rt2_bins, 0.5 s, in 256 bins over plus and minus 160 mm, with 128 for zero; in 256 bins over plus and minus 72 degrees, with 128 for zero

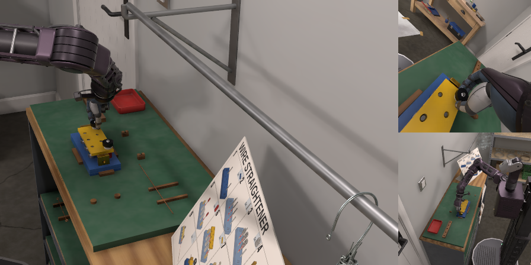R 420 -111 82, 0 -1 -100, 8 100 -1, 21, tips 12 22 104, 20 57 105, 5 56 105, -8 33 49, -18 34 44. Base. Camera -47 -1505 841, 44 76 -47, 87 -48 3

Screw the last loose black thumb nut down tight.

0 127 129 128 129 128 96 234 128 126 129 128 129 129 128 130 129 128 129 127 128 129 127 128 128 128
